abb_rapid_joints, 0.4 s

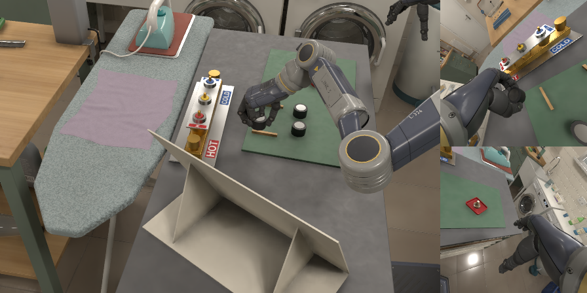R joints 47 68 -71 118 45 -97 55, 467 -159 200, 0 0 -100, 100 0 0, 96, tips 15 -12 123, 21 106 124, 4 106 125, -13 107 122, -28 104 102. L joints 66 67 -87 96 33 -81 68, 528 375 98, 0 0 -100, -78 -63 0, 30, tips 16 -22 124, 24 -68 126, 5 -66 125, -10 -41 58, -22 -41 52. Torso joints 658. Base. Camera -121 1122 893, 54 -51 -67, -67 -74 3
T_ROB_R: MoveAbsJ [46.9,68.4,-70.9,118.1,45.0,-97.1,54.9], vmax, fine, tool0;
T_ROB_R: g_MoveTo 96.0;
T_ROB_R: Set_thumb [15.0,-12.0,123.1];
T_ROB_R: Set_index [21.1,105.6,124.2];
T_ROB_R: Set_middle [4.0,106.3,125.3];
T_ROB_R: Set_ring [-12.5,106.7,121.6];
T_ROB_R: Set_little [-28.1,104.4,102.2];
T_ROB_L: MoveAbsJ [66.1,67.1,-86.6,95.7,33.3,-80.7,67.7], vmax, fine, tool0;
T_ROB_L: g_MoveTo 30.3;
T_ROB_L: Set_thumb [15.7,-21.7,124.4];
T_ROB_L: Set_index [24.0,-67.9,125.6];
T_ROB_L: Set_middle [5.2,-66.2,125.4];
T_ROB_L: Set_ring [-9.8,-40.8,57.6];
T_ROB_L: Set_little [-21.6,-40.9,52.3];
Set_torso [658.1];
Set_base [0.0,0.0,0.0];

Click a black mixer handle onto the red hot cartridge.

T_ROB_R: MoveAbsJ [46.9,68.5,-70.7,118.2,45.1,-97.3,54.9], vmax, fine, tool0;
T_ROB_L: MoveAbsJ [56.4,75.9,-77.5,70.8,43.1,-73.1,53.2], vmax, fine, tool0;
T_ROB_L: g_MoveTo 15.4;
T_ROB_L: Set_thumb [18.6,-59.7,110.4];
T_ROB_L: Set_index [21.6,-49.0,119.6];
T_ROB_L: Set_middle [5.2,-47.7,117.4];
T_ROB_L: Set_ring [-9.8,-42.6,56.0];
T_ROB_L: Set_little [-21.7,-42.1,51.0];
